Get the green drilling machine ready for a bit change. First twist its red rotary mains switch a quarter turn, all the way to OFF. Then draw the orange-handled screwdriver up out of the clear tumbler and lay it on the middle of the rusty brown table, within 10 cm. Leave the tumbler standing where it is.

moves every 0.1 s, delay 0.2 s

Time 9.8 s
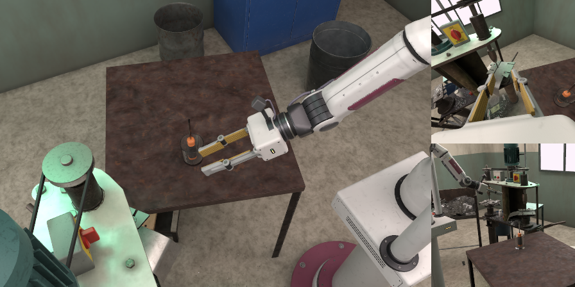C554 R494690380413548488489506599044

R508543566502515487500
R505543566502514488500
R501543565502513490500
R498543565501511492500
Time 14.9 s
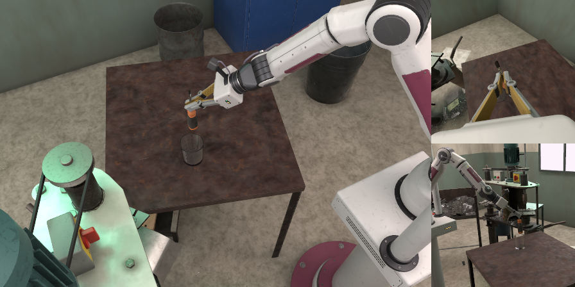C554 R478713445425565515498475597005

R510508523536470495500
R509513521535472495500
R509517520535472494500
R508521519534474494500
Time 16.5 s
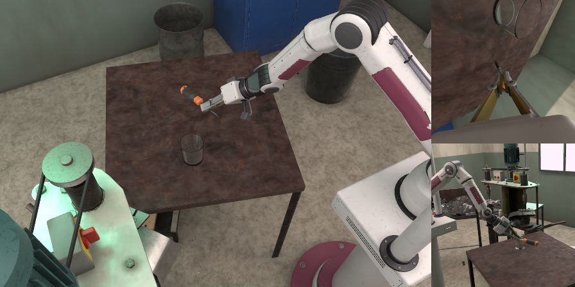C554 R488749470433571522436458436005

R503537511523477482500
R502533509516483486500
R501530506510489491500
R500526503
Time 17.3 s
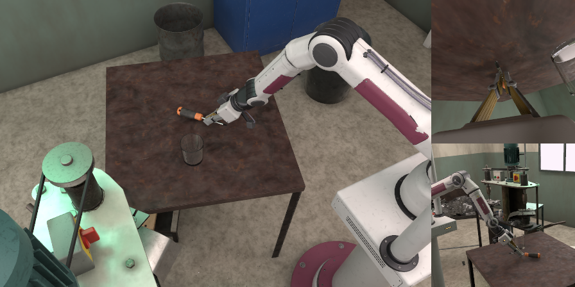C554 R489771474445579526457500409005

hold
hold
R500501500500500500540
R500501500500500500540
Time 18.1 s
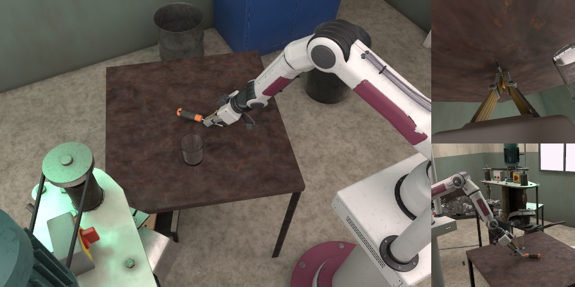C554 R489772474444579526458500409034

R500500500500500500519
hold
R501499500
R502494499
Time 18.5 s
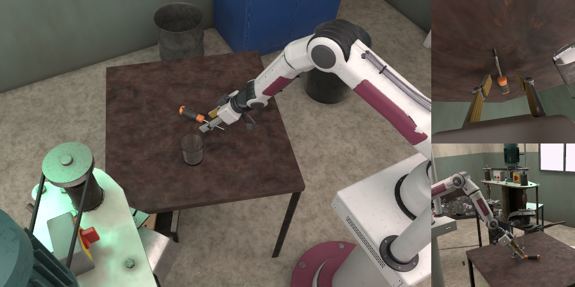C554 R489772474444579526458500409064

R504485498
R506471497
R509458496
R510453495
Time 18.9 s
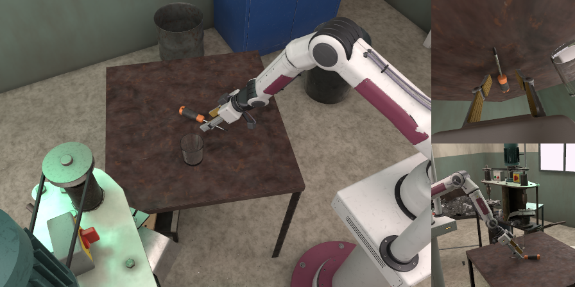C554 R490767474444579526458500409064

R510454495
R509461495
R508467496
R507473497
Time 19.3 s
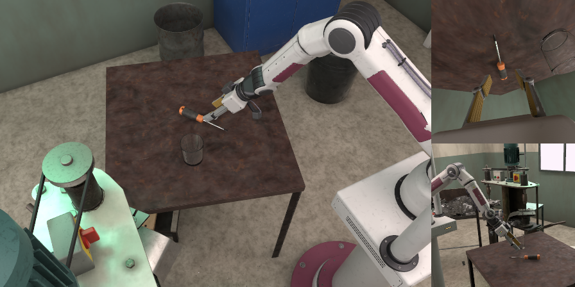C554 R494750472444579526458500409064

R505477497
R504481498
R503486498
R502491499
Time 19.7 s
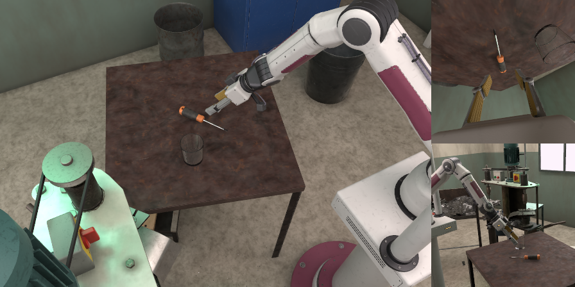C554 R496743471444579526458500409064

hold
hold
hold
hold
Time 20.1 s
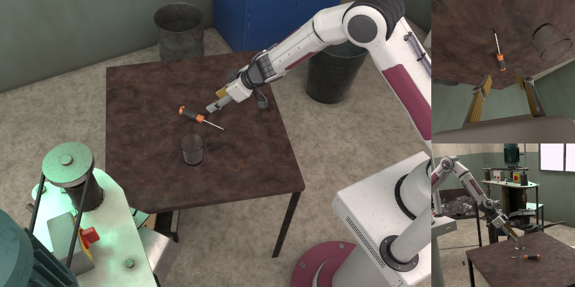C554 R496740471444579526458500409064

hold
hold
hold
hold
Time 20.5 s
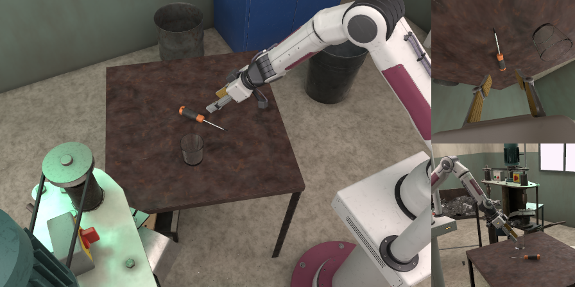C554 R496740471444579526458500409064

hold
hold
hold
hold
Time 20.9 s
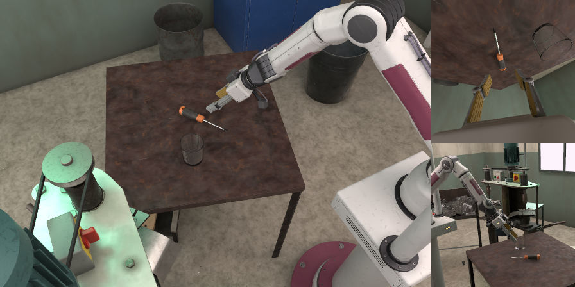C554 R496740471444579526458500409064

done
